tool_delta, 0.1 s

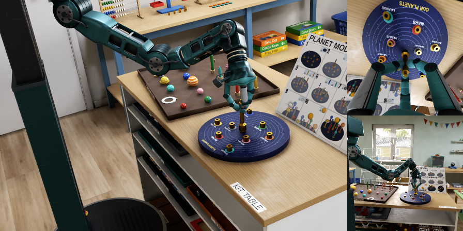R 138 642 1240, 1 100 1, -12 -1 99, 7, tips 0 -11 151, 10 6 151, -11 6 151. Base. Camera 755, -6 46 89, 99 12 0

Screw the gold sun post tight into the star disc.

R499500498500501552519t500524484i468481472m532481472 B500500500
